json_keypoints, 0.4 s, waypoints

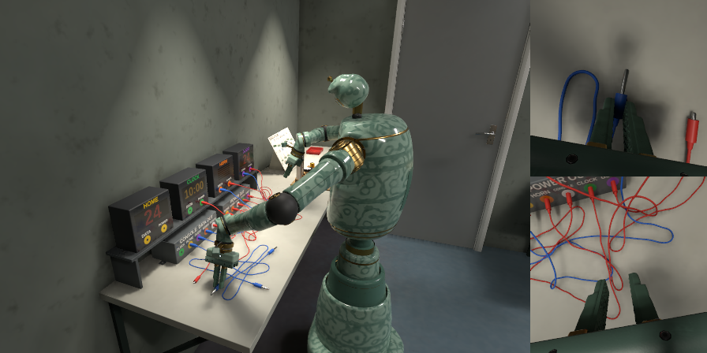R 411 -167 212, 41 0 -91, 1 -100 0, 26. L 424 516 24, 1 37 -93, 100 -1 0, 12. Base. Camera -93 1262 753, 38 -86 -34, -92 -40 -2
{"right": {"points": [362.8, -166.8, 321.4, 411.3, -144.0, 211.6, 411.6, -190.0, 211.8]}, "left": {"points": [423.3, 471.6, 135.5, 440.2, 515.6, 23.9, 407.8, 515.9, 23.8]}, "base": [0.0, 0.0, 0.000]}

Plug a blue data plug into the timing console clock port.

{"right": {"points": [362.8, -166.8, 321.6, 411.1, -144.1, 211.7, 411.4, -190.0, 211.9]}, "left": {"points": [446.4, 449.9, 205.3, 475.1, 485.3, 93.9, 457.1, 493.9, 93.7]}, "base": [0.2, 0.0, -0.001]}
